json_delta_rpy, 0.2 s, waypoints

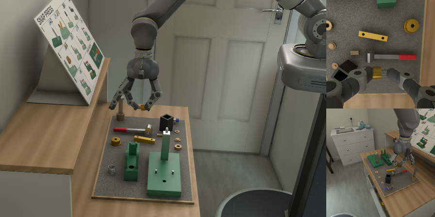R 634 194 887, -3 10 -99, 100 8 -3, 19, tips 0 -23 176, 30 100 175, 0 20 178, -30 100 174. Camera 389 1464 1546, 11 -88 -46, -98 -17 7

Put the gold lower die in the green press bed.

{"arm": {"position": {"x": -21.6, "y": 40.0, "z": 26.5}, "rotation": {"roll": 0.2, "pitch": 0.2, "yaw": 0.3}, "grip": 0.03, "thumb": {"thumb_x": 0.0, "thumb_y": 8.4, "thumb_z": -2.7}, "index": {"index_x": 0.0, "index_y": -0.1, "index_z": 0.1}, "middle": {"middle_x": 0.0, "middle_y": -12.9, "middle_z": -4.2}, "ring": {"ring_x": 0.0, "ring_y": -0.4, "ring_z": 0.2}}}
